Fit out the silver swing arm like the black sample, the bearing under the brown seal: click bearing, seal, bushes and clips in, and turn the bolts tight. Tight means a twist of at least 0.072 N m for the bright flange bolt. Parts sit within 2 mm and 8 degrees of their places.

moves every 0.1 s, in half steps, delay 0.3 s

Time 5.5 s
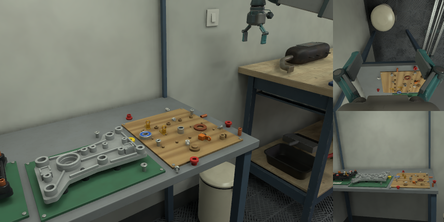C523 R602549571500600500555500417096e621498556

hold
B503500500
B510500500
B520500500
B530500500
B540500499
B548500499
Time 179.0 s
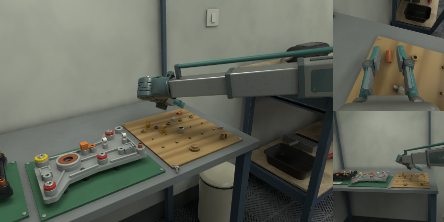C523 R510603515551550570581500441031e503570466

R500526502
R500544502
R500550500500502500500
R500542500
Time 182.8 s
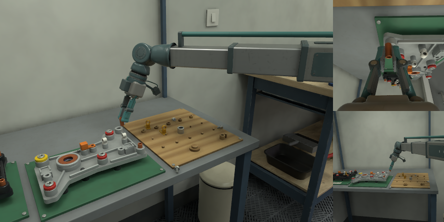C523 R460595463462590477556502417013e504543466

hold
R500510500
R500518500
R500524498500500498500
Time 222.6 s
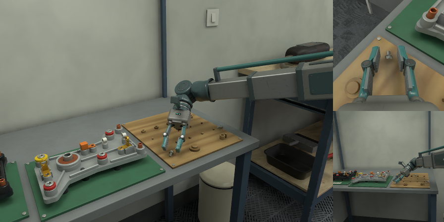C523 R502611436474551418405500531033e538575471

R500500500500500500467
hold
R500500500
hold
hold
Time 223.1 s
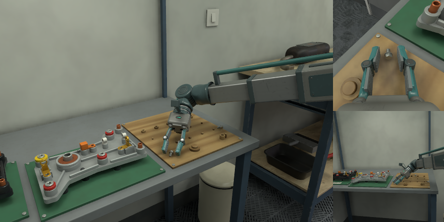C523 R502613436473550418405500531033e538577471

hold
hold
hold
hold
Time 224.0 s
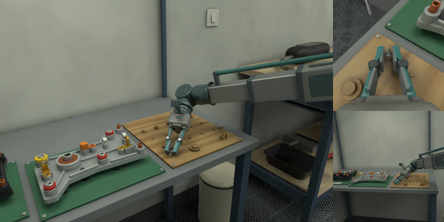C523 R502613436473550418405500531014e538577471

R427412471561504473500
R405408465581506465500
R388410459595510461500
R380416458601510461500
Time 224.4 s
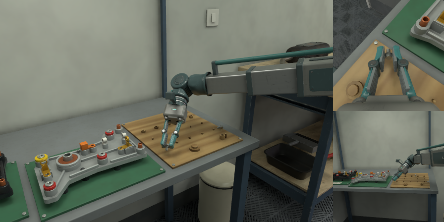C523 R496602434478566428405503531014e531561464

R378430458605512462500
R382452460603512465500
R399500466590510472500
R425544473569508480500
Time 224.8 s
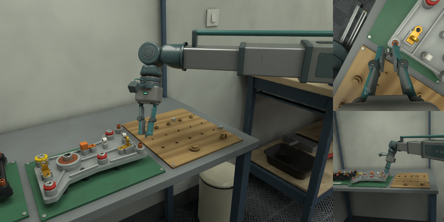C523 R480590428492594467407506537014e512539444

R453564485544504487500
R479560494
R492538497
hold
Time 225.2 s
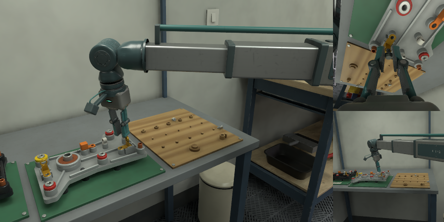C523 R465590423508599514410501544014e487533415

hold
hold
hold
R500502502502500500500
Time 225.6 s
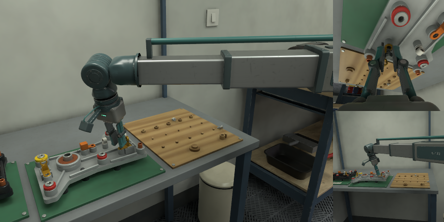C523 R463596422510597520410500545014e482541409

R500506502
R500508502
R500510500
hold
R500506498
R500508498
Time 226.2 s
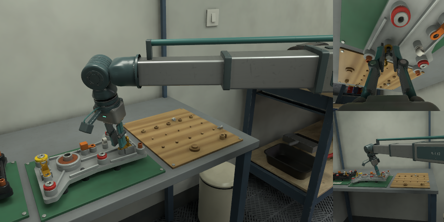C523 R463597423510597521410500544014e482541409

R500512498
R500512500
hold
hold
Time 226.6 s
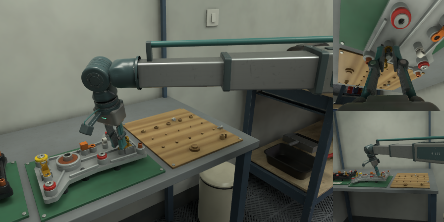C523 R463598423510597521410500544014e482542409

R500500500
hold
hold
R500498500502500498511
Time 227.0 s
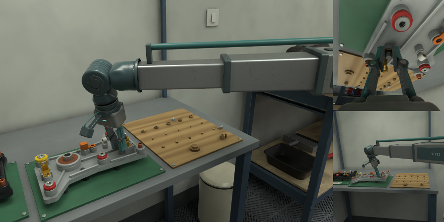C523 R463600422510597521410500544014e482544409

hold
hold
R500498500500500500500
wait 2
R500494500
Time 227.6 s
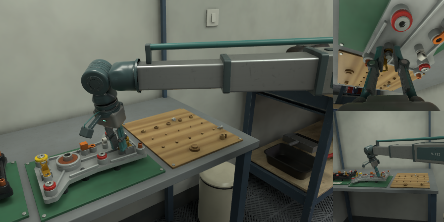C523 R463600422510597521410500545022e482544409

R500478500
R500464500498484498500
R500454500493456491500
R500456502489426487500
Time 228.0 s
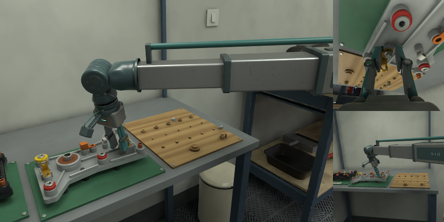C523 R463599422510597521410500545026e482543409

R500468502486404482500
R502484502484392480500
R502494502484386480500
R502498502484382482474
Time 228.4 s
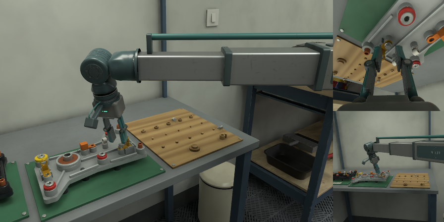C523 R463592422509598520402505520026e482538409

R500498502484382482500
R500498502486382484500
R500500502486382484500
R500500500485380486500
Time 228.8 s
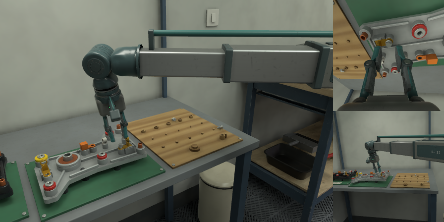C523 R463591423508598517411515457025e483536411

R500500500487380486500
R500500502487380488500
R502500502487380488500
R502500502487380488500
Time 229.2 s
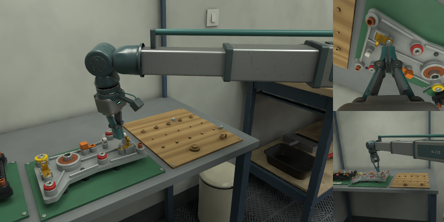C523 R463591423507599513458515410000e484535413

R502498502489380491500
R500498502491380491500
R500500502491380493500
R500500502491380493500
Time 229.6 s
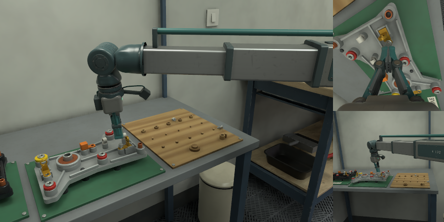C523 R463591423505599510525508403000e485535415

R500500502491380495500
R502500502491380495500
R502500500491380495500
R500500500492380497500
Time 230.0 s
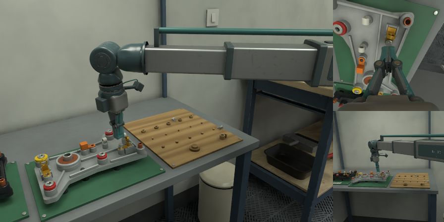C523 R463591424503600507580502440000e486535417

R500500500492380499500
R500498502494382499500
R502498502494386499500
R500500502494400501500
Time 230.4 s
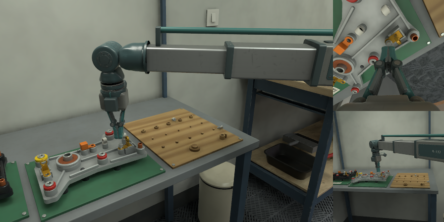C523 R463591424502600504600498503000e487535419

R500500502496424502500
R500500502498450502500
hold
hold
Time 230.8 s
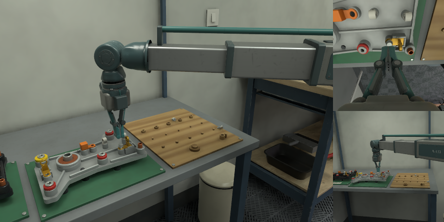C523 R463591424500600501580499560000e488534420

hold
hold
hold
R500512498
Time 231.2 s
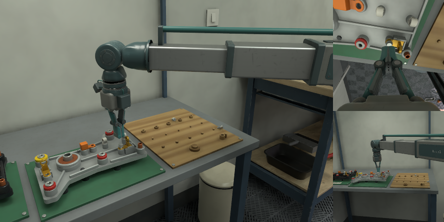C523 R463591424499600500569500572000e488534421

R500524498500500498500
R502534498
R500536500
R500530500
R500522500500508500500
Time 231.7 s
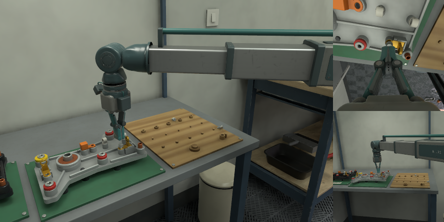C523 R463594424500600500569500572000e488537421

R500512500500546500500
R500506500500590500500
R500506500500626500500
R502506498500642500500
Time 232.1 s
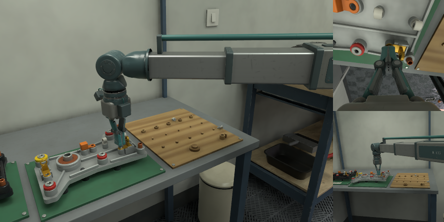C523 R463597424500600500574500568000e488540421

R502506498500648500500
R502506498500648500500
R502508496498648500500
R502508496498650500500
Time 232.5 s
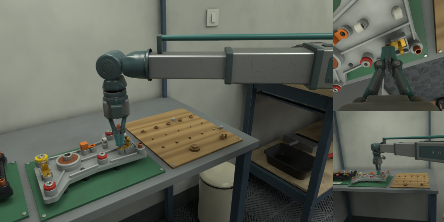C523 R463597424500600500600500502000e488540421

R500508496498650500500
R500508496500650498500
R500508496500650498500
R500508496500650498500
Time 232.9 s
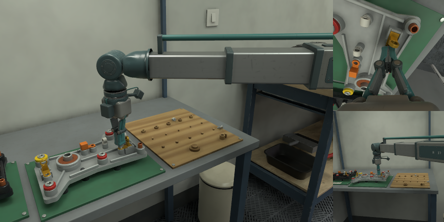C523 R463597425500600500576500435000e488540421

R501508494500650500500
R499508494500648500500
R499508494500648500500
R498508496500648500500
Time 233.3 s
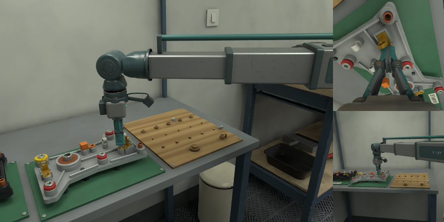C523 R464597425501600501503501400000e488540421

R498508496500650500500
R498508496500650500500
R498508496500650500500
R498508496500650500500
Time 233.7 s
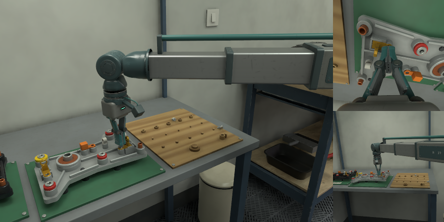C523 R464597424501600501428501430000e488540421

R498508498500650500500
R498508498500650500500
R498508498500648500500
R498508498500648500500
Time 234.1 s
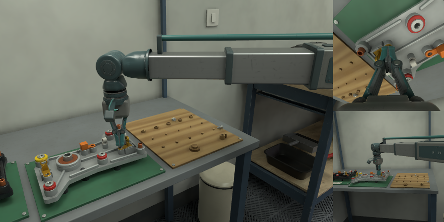C523 R464597424501600500400501506000e488540421

R498508498500650500500
R500508496500642500500
R500508496500604500500
hold
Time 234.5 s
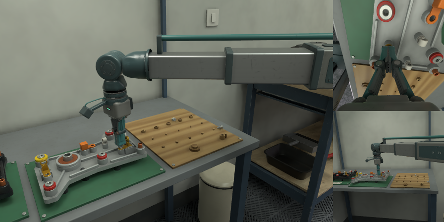C523 R464597424501600500437500578000e488540421

R498508496500524500500
hold
hold
hold
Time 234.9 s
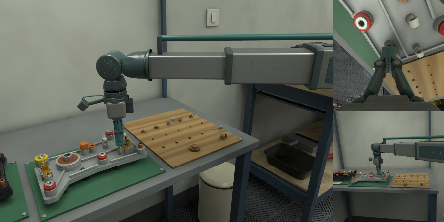C523 R464597424501600500487500599000e488540421

R498502496
R498498496498492500500
R500496496498450500500
R500496498498402500500
R502498500498366500500
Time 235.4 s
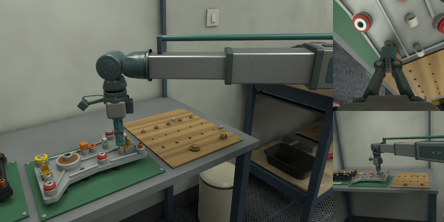C523 R464597424501600501489499599000e488540421

R500500500498350500500
R500500502500344500500
R500500500500342502500
R500500500500342502500
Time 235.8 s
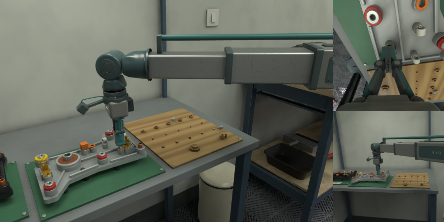C523 R464597424501600500449500586000e488540421

R500500500498342500500
R500500500500340500500
R500500500500340500500
R500500500500340500500
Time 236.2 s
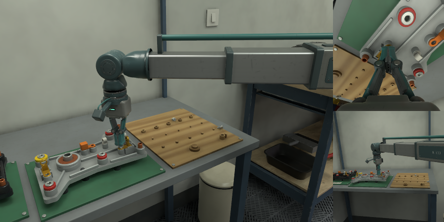C523 R464597424500600500401500516000e488540421

R500500500500342500500
R500500500500342500500
R500500500500342500500
R500500500500342500500
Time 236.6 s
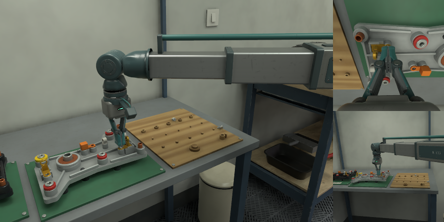C523 R464597424500600500434500425000e488540421

R500500500500342500500
R500500500500342500500
R500500500500340500500
R500500500500340500500
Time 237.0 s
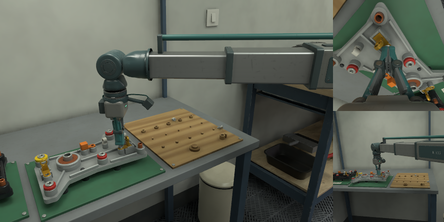C523 R464597424500600500516500401000e488540421

R500500500500340500500
R500500500500342500500
R500500500500342500500
R500500500500342500500
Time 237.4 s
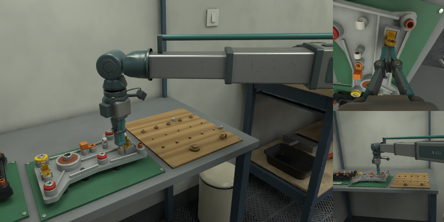C523 R464597424500600500581500442000e488540421

R500500500500342500500
R500500500500342500500
R500502500500348500500
R500506500500390500500
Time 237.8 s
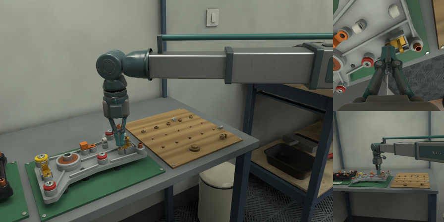C523 R464597424500600500597500526000e488540421

R500510500500446500500
R500510500500526500500
R500508500500590500500
R500508500500634500500
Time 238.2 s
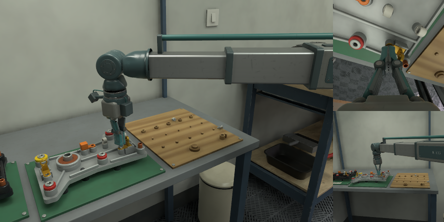C523 R464597424500600500546500589000e488540421

R500508500500652500500
R500508500500660500500
R502508498500662498500
R502508498498662498500
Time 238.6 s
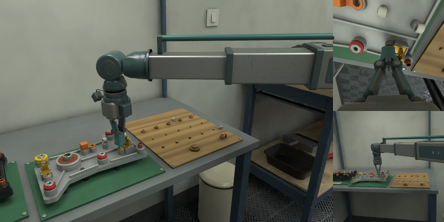C523 R463597424500600500570500571000e488540421

R502508498498662500500
R502508496500660500500
R502508496500660500500
R500508496500660498500
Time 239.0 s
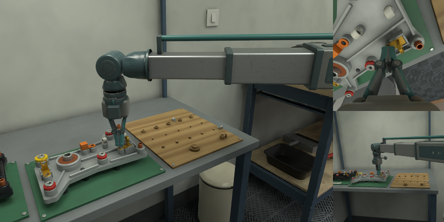C523 R463597424500600500598500480000e488540421

R500508496500662500500
R500508496500662500500
R500508496500662500500
R498508496498662500500
